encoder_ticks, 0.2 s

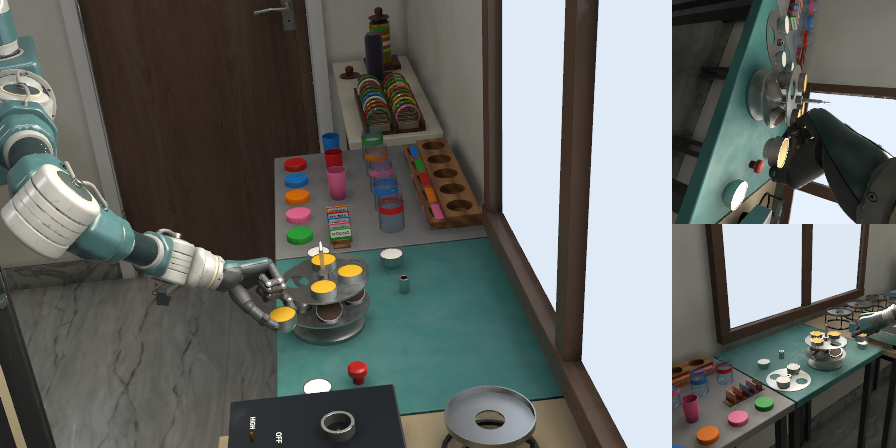R joints 72 88 -125 127 -30 -45 53, 408 -350 911, 51 -55 -67, 73 68 0, 29, tips 14 16 124, 15 74 125, 7 45 63, -10 43 56, -22 42 51. Torso joints 784. Base. Camera 125 -1631 1745, 26 85 -46, 94 -34 -9
2871,3046,625,3495,1711,1534,2649,29,14,16,124,15,74,125,7,45,63,-10,43,56,-22,42,51,784,0,0,2048

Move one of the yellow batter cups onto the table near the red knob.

2839,2999,624,3384,1651,1569,2746,14,14,28,122,16,62,123,7,45,63,-11,42,56,-22,42,51,784,0,0,2048
